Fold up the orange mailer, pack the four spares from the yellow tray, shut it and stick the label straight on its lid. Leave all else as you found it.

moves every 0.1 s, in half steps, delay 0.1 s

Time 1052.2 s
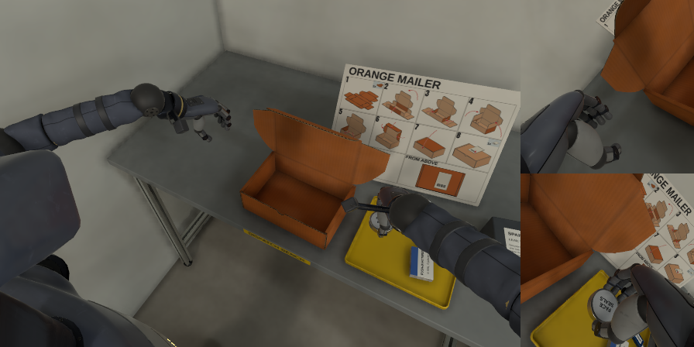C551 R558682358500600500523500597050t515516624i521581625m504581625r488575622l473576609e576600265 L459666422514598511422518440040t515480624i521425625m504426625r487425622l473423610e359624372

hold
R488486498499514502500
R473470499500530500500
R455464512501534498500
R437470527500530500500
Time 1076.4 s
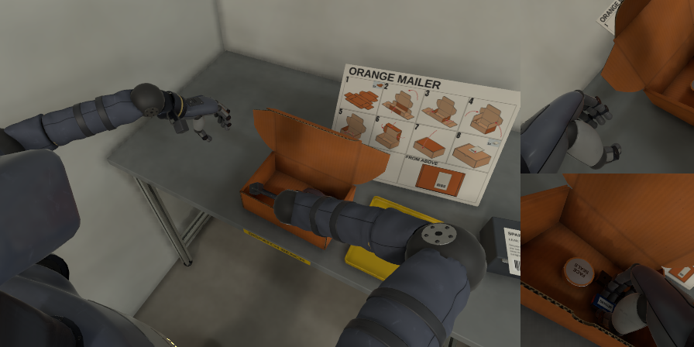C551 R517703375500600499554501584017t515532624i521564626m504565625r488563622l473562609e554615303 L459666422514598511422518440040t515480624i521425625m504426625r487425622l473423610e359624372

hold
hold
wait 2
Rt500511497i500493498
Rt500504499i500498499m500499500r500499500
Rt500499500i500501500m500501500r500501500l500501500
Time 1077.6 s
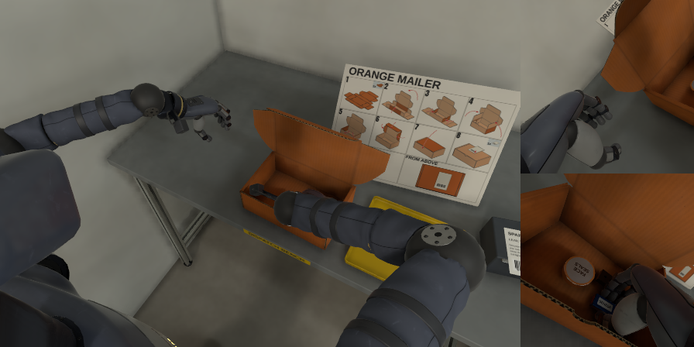C551 R517703375500600500554501584024t515529624i521568626m504568625r488567622l473566609e554616303 L459666422514598511422518440040t515480624i521425625m504426625r487425622l473423610e359624372

R500496500t500498500m500499500l500504500
R500470500
R500440500t500498500e507458495 Le500498500
R500414500e509440491 Le498498499
R504400497e513434484
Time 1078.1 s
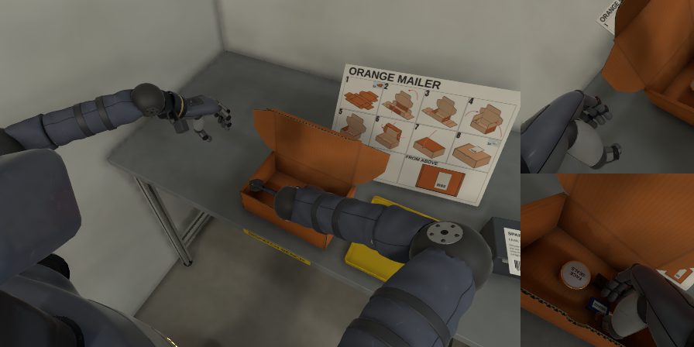C551 R517697375500600500554500584026t515527624i521568626m504568625r488569622l473570609e555612303 L459666422514598511422518440040t515480624i521425625m504426625r487425622l473423610e359624372

R522402489e524438470
R543416480
R570448468500502500500
R589480458500504500500e551486428
R599498454500504500500e550494422
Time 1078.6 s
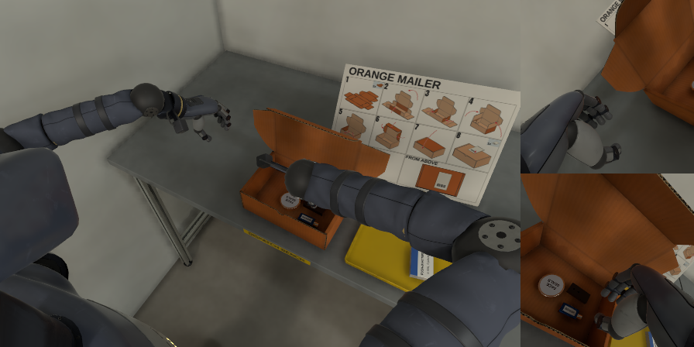C551 R525675371500600500555500584027t515526624i521568626m504568625r488569622l473570609e562598293 L459666422514598511422518440040t515480624i521425625m504426625r487425622l473423610e359624372

R599502454t500497501i500502500m500503500r500503500l500503500e543496421
R594506454e540502419
R588508457498498499500t500496500i500504500m500505500r500504500l500504500e533504424
R573510463498494499500t500495500i500505500m500505500r500504500l500505500e525504434
R559512468500492500500t500497500i500503500m500503500r500502500l500503500
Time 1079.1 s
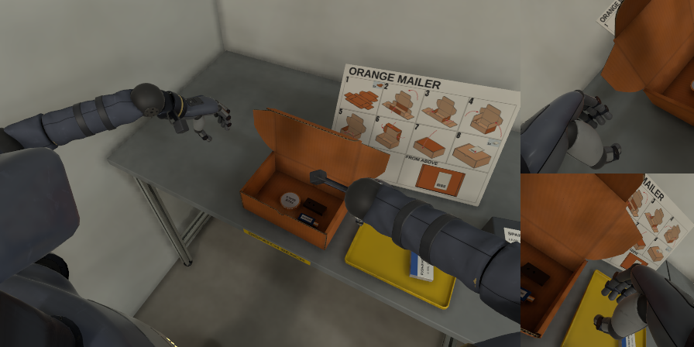C551 R550675359500600500556500583033t515523625i521571626m504571625r487572622l473573609e573597272 L459666422514598511422518440040t515480624i521425625m504426625r487425622l473423610e359624372

R545512477500492500500t500494500i500506500m500506500r500506500l500506500
R538512480500490500500t500497500i500503500m500503500r500503500l500503500
R535512483500490500500t500492500i500508500m500508500r500508500l500508500
R533512482500490500500t500497500i500502500m500502500r500503500l500502500
R531512481500490500500t500491500i500509500m500508500r500509500l500506500
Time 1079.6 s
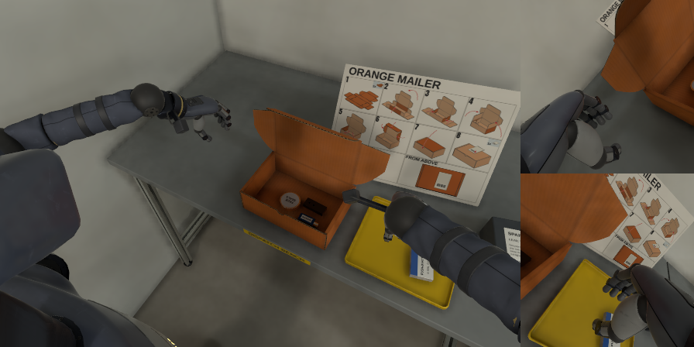C551 R563679352500600500549500587047t515516625i521578626m504578625r487578622l473581609e577599260 L459666422514598511422518440040t515480624i521425625m504426625r487425622l473423610e359624372

R531512481500490500500t500497500i500503500m500502500r500503500l500502500
R530512482500490500500t500490500i500510500m500510500r500509499l500507499
R530510482500490500500t500497500i500503500m500503500r500503499l500503500e505514471
R532510483500490500500t500490500i500509500m500510500r500510500l499509497e505516471
R532512483500490500500t500496500i500504500m500504500r500504500l500504499e504512472
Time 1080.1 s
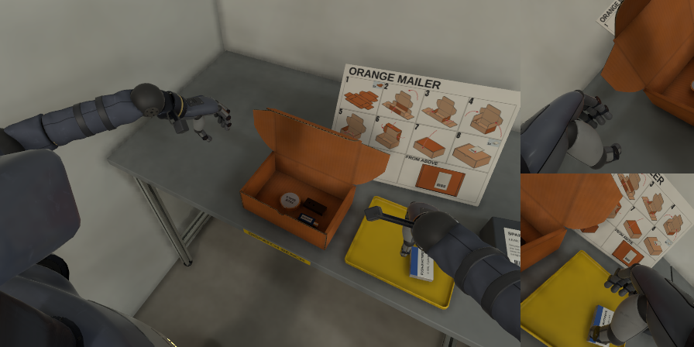C551 R571682347500600500540500592067t515506625i521588626m504588625r487588621l473590609e578602252 L459666422514598511422518440040t515480624i521425625m504426625r487425622l473423610e359624372

R530512482500490500500t500490500i500509500m500510500r500510500l500508497e502504480
R530510482500490500500t500495500i500505500m500505500r500505500l500506498
R529510484500490500500t501491499i500506500m500509500r500509500l499508496
R529510484500492500500i500506499e502516476
R517506489500494500500
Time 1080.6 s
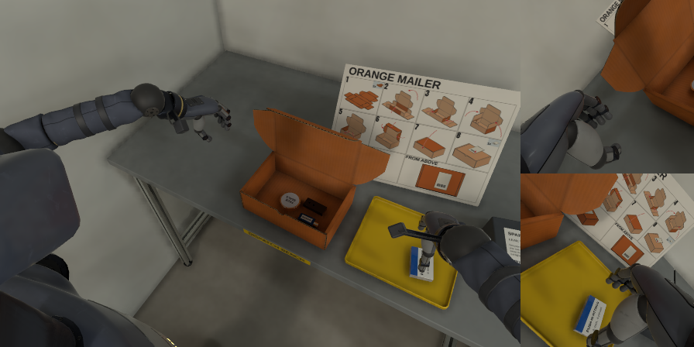C551 R579685343500600499531501595087t515496625i521598626m504598626r487599622l472598606e579603246 L459666422514598511422518440040t515480624i521425625m504426625r487425622l473423610e359624372

R507502495t500498500
hold
hold
hold
hold
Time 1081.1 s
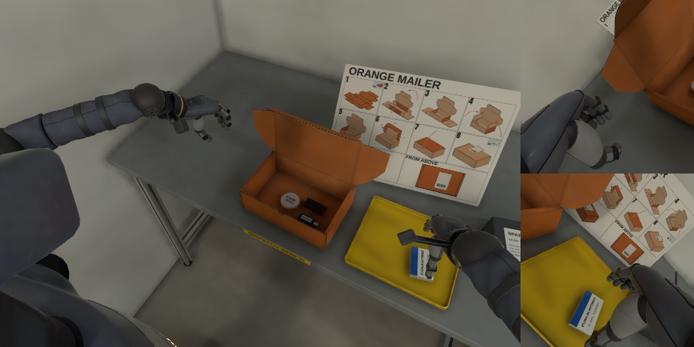C551 R582686341500600499529501596096t515491624i521603625m504602626r487603622l472602603e579605244 L459666422514598511422518440040t515480624i521425625m504426625r487425622l473423610e359624372

R502534501t500499500i500501500m500502500r500502500
R502566501
R502572501
R502556501
R500542500
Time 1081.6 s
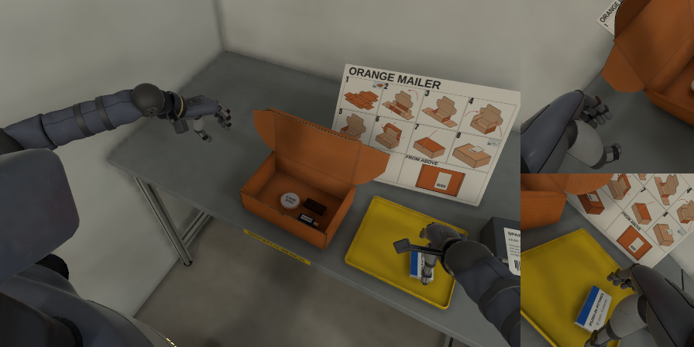C551 R582696341500600499529501596096t515490624i521604625m504604626r487605622l472602603e579610248 L459666422514598511422518440040t515480624i521425625m504426625r487425622l473423610e359624372

R498530499
R500516500
hold
hold
Rt500503501i500497501m500497500r500496500l500501500
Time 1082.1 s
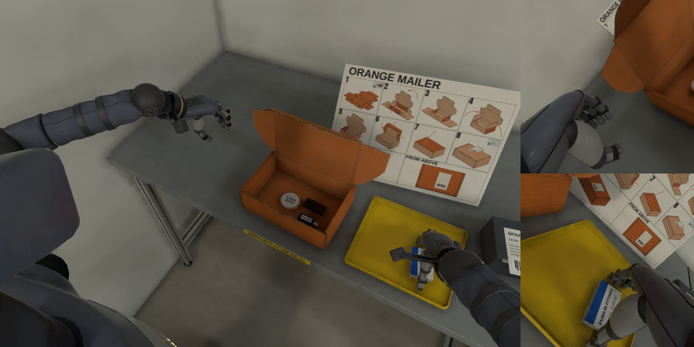C551 R582703341500600499529501596096t515490624i521604625m504604626r487605622l472602603e579613250 L459666422514598511422518440040t515480624i521425625m504426625r487425622l473423610e359624372

Rt500506502m500499500l500499501
Rt500503501m500498500r500498500l500501499
Rt500504501r500499500l501498501
Rt500509502i500496501m500498500
Rt500517503i499493502m500496501
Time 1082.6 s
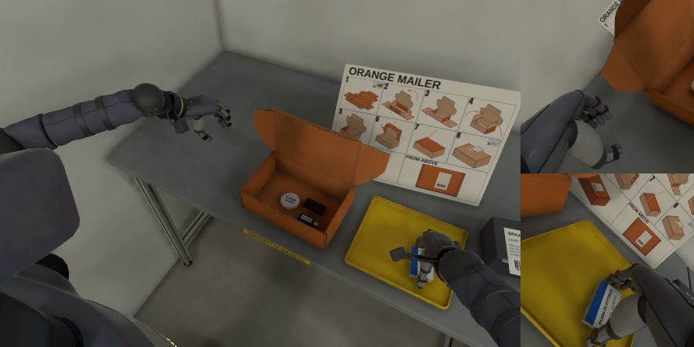C551 R582703341500600499529501596091t515495625i521601626m504602626r487601622l472600605e579613250 L459666422514598511422518440040t515480624i521425625m504426625r487425622l473423610e359624372

Rt500515502m500496500
Rt500492498i500504499m500501500
Rt500494499i500501500m500500499r500496500l500497501
Rt500502500i500496501m500498500r500497500l500498501
Rt500512501i500493501m500496500
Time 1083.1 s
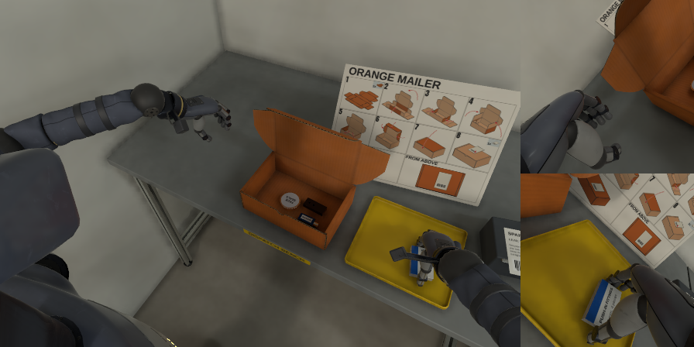C551 R582703341500600499529501596084t515500626i521598627m504599625r487599622l473597606e579613250 L459666422514598511422518440040t515480624i521425625m504426625r487425622l473423610e359624372

Rt500494498i500504499m500498500l499502499
Rt500489498i500508498r500497500l499500500
Rt500497500i500502500m500498500r500499500l499501500
Rt500511501i500494501m500496500
Rt500499499i500500499m500501500r500501500
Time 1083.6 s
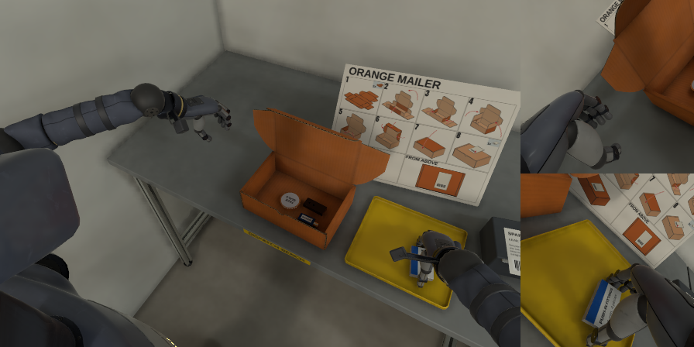C551 R582703341500600499529501596083t515499626i521600626m504596626r487596622l472596607e579613250 L459666422514598511422518440040t515480624i521425625m504426625r487425622l473423610e359624372

Rt500495498i500500499
Rt500495499m500501500
Rt500506501i500496501m500494500r500497500l500498501
Rt500501500i500498500m500497500l500499500
Rt500500499i500497500l500498501
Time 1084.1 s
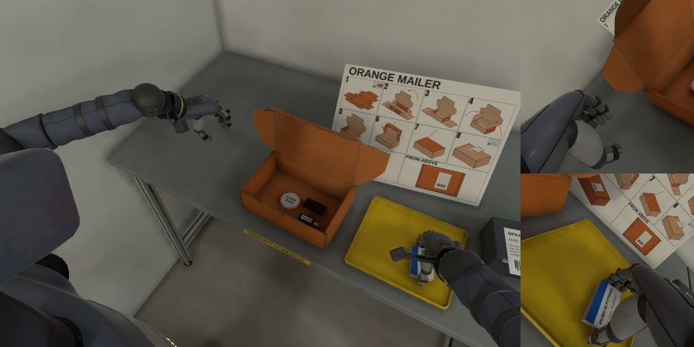C551 R582703341500600499529501596077t515502626i521596626m504593626r487596622l472597606e579613250 L459666422514598511422518440040t515480624i521425625m504426625r487425622l473423610e359624372

hold
Ri500501500m500499500
Rt500508501i500497501m500497500
Rt500503500i500497500r500496500l500497501
Ri500498499
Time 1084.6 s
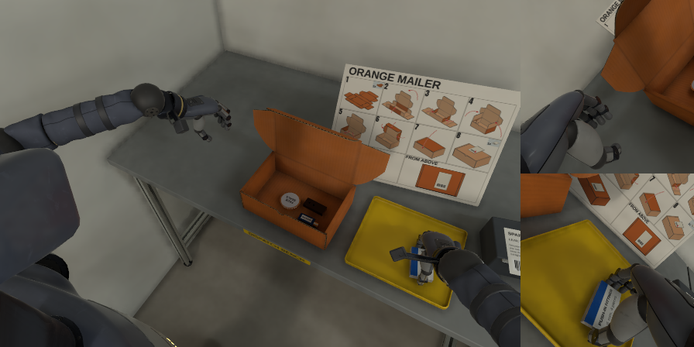C551 R582703341500600499529501596074t515503625i521594626m504592626r487594622l472595607e579613250 L459666422514598511422518440040t515480624i521425625m504426625r487425622l473423610e359624372

Rt500497499m500500499
Ri500498500
Rt500506501i500499501m500498500r500497500l500497501
Rt500515500i500494500m500495500r500499500l501500500
Rt501520499i500492500m500494500r500496500l500497501
Rt500518499r500497500
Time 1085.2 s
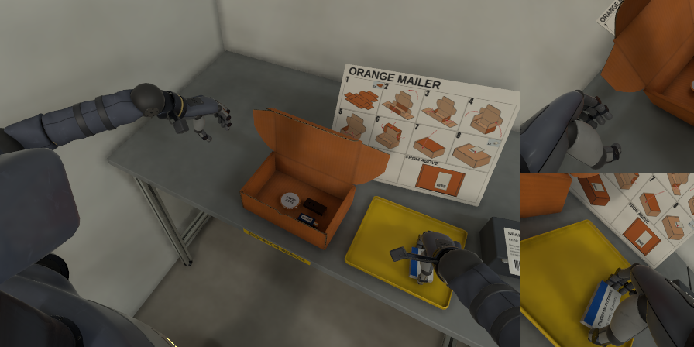C551 R582703341500600499529501596072t515504625i521591626m504591625r487590622l472591609e579613250 L459666422514598511422518440040t515480624i521425625m504426625r487425622l473423610e359624372

Rt500518499i500491500m500493499l500496501
Rm500493500
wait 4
R498496499
R500482500
R500464500
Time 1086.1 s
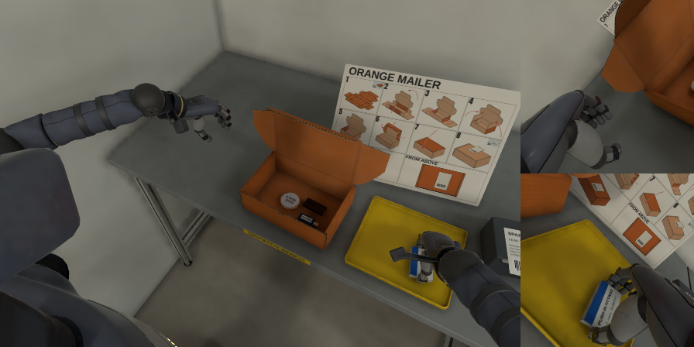C551 R582703341500600499529501596070t516505624i521590625m504590625r487590622l473587609e579613249 L459666422514598511422518440040t515480624i521425625m504426625r487425622l473423610e359624372

R500446500e503472486
R500432500e500466484
R500422500t498517499e500466479
R498426499e499468481
R498452499e500484488
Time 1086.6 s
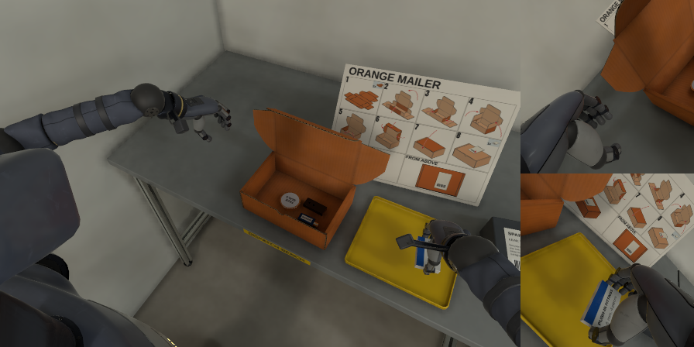C551 R582688341500600500529500596070t516505624i521590625m504590625r487590622l473587609e579606245 L459666422514598511422518440040t515480624i521425625m504426625r487425622l473423610e359624372

R500482500e500498496
hold
hold
hold
R498500499
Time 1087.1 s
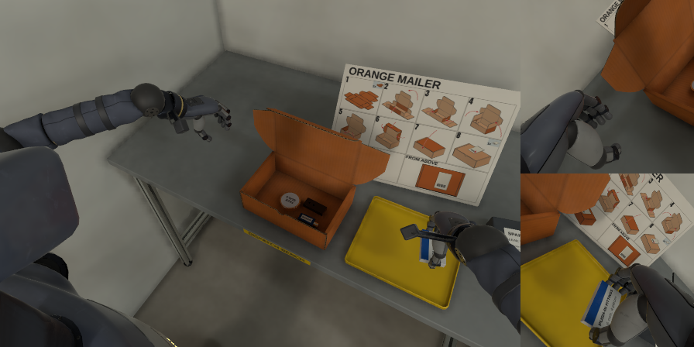C551 R582682341500600499529501596070t515505624i521590625m504590625r487590622l473587609e579604243 L459666422514598511422518440040t515480624i521425625m504426625r487425622l473423610e359624372

R478494511500504500500 L503498504494498494500t500501500l500499500
R440486531500512500500 L508496511485494485500
R411478549500518500500t501518500e496490562 L508494518478490479500m500499500r500499500
R401476555500518500500e493488571 L509494521475488475500
R401476555501518498500e487488582 L510494519475490475500t500501500i500499500
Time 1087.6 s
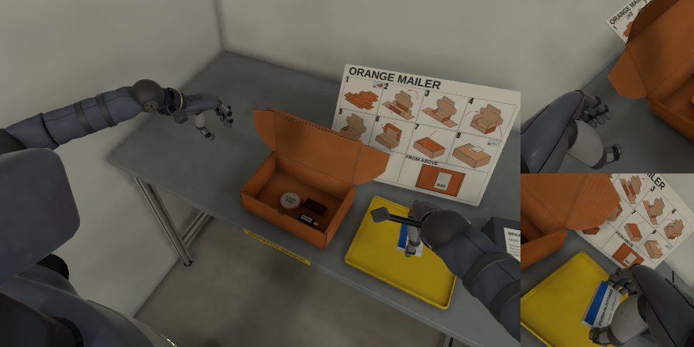C551 R569679349500600499537501593070t515505624i521590625m504590625r487590622l473587609e579604250 L461665424525597500427519434041t515481624i521425625m504425625r487425622l473423610e360625372

R402480553500516500500e481490588 L511494517475490475500
R404484554500512500500e475490591 L513492518477488476500t500501500m500499500r500499500l499499500
R405494557500508500500e468498596 L511496517477488476500
R404498562500506500500e459502599 L511496517475490475500t500501500i500499500
R406500562500504500500e455504594 L511496517475490475500
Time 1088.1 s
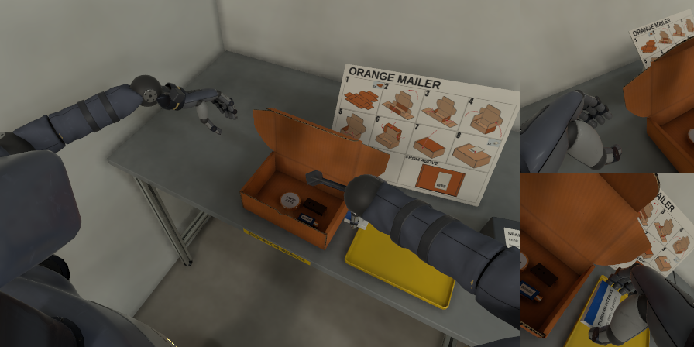C551 R541675366500600500548500588070t515505625i521590625m504590625r487590622l473587609e571602279 L466663429549585481439517423043t515482624i521424625m504424625r487424622l472422610e362629373

R406500562500504500500e448504590 L511498517476488478500t500501500m500499500r500499500l500499500
R407498561e440502588 L512496516476488478500
R405498560502504501500e432504586 L512496516477490476500t500501500
R405498560502504501500 L511496517477490476500
R405500560500504500500 L512496516475488475500t500501500i500499500r500499500l500499500
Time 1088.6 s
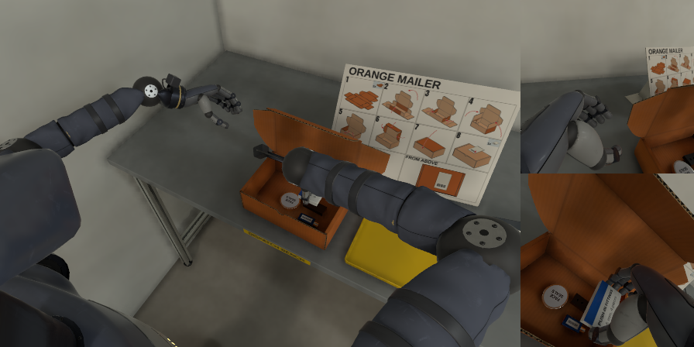C551 R519675381500600500551500586070t515505625i521590625m504590625r487590622l473587609e559602298 L469661433566569470449512415045t515483624i521424625m503423625r487423622l472421610e365633373

R406500562500504500500 L513498514475488475500
R411510558e411514565 L513496514477490476500t500501500m501499500
R418530553500502500500t499518499i500491501r501497500 L513498514477490476500
R439556540 L509498512481492480500m500499500
R469584519502502501500e461580517
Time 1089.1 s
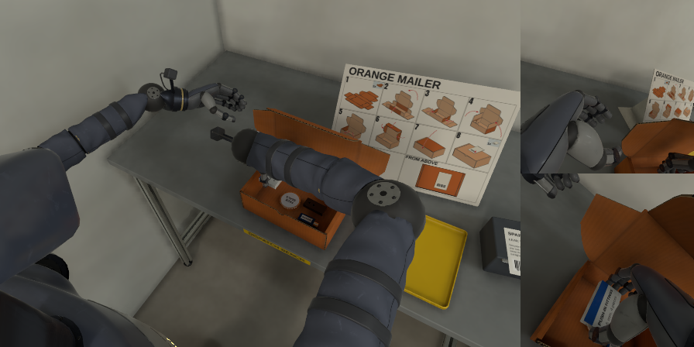C551 R494681397500600499554501584070t515505625i521590626m504590625r488590622l473587609e533610318 L473660437583543464460501408047t515484624i522423625m504422625r487422622l472420610e370641372

R493594505e485600498 L504498500496498498500
R504586497e492598489
R504566497e494580485
R501548498e493562487
R498530499e494540490
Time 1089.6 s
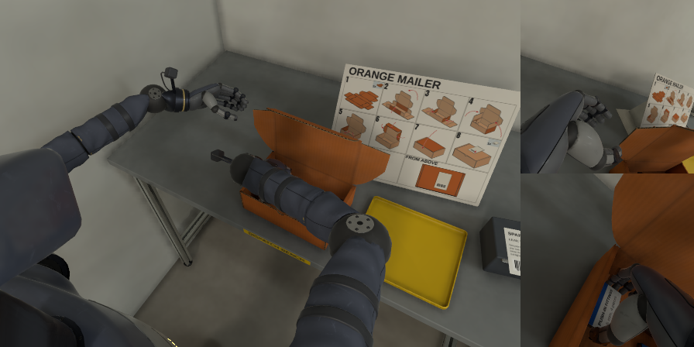C551 R493700398499600499554501584070t515505625i521590626m504590625r488590622l473587609e530629317 L474660437583542464461500408047t514484624i522423625m504422625r487422622l472420610e371641372

R500512500e498516495
hold
hold
hold
hold
hold
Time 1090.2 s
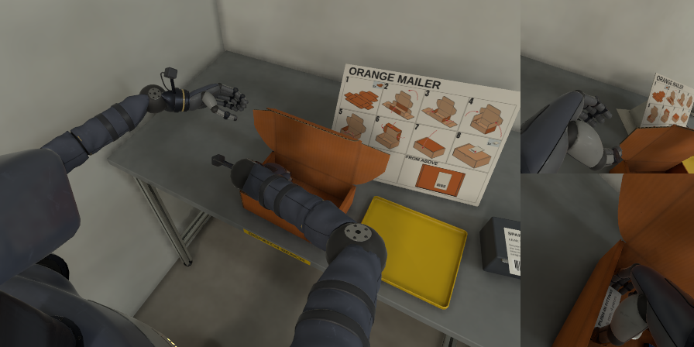C551 R493703398500600500554501584070t515505625i521590626m504590625r488590622l473587609e530634316 L474660437583542464461500408047t514484624i522423625m504422625r487422622l472420610e371641372

hold
Rt500516499i500492500r500497500
Rt500513499i500494500m501495499
Rt500509500i500496500m500496500r500498500
Rt500503500i500499500m500499500r500499500
Rt500500501i500501500m500501500r500501500l500501500
Rt500499500i500502500m500502500r500503500
Rm500502500
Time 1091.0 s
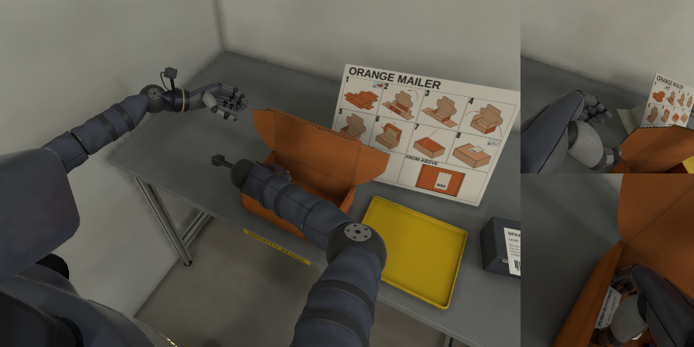C551 R493703398500600500554501584072t515503624i521591626m504590625r488590622l473587609e530634316 L474660437583542464461500408047t514484624i522423625m504422625r487422622l472420610e371641372

Rl500501500
Rt500497500i500504500m500504500r500504500l500504499
Rt500496500
Rt500496500i500502500r500504500l500505498
Rl500506498
